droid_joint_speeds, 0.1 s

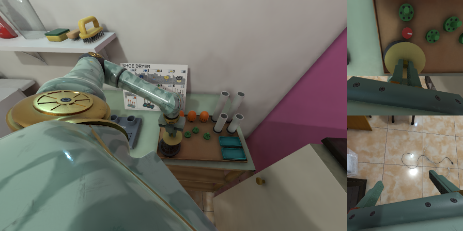R joints -21 -5 51 32 121 21 115, -203 -389 499, -41 -35 -84, -84 49 21, 110. L joints 73 75 -97 131 90 -84 119, 314 310 881, 0 -2 -100, 56 -83 2, 11. Torso joints 357. Base. Head 50 49. Camera 110 60 1390, 43 50 -75, 76 -65 0

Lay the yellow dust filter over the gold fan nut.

[0.00, 0.00, 0.00, 0.00, 0.00, 0.00, 0.00, 0.00, -0.12, 0.98, 0.04, 0.28, -0.08, 0.46, -0.56, 1.00, 0.000, 0.000, 0.000, 0.00, 0.00, 0.00]
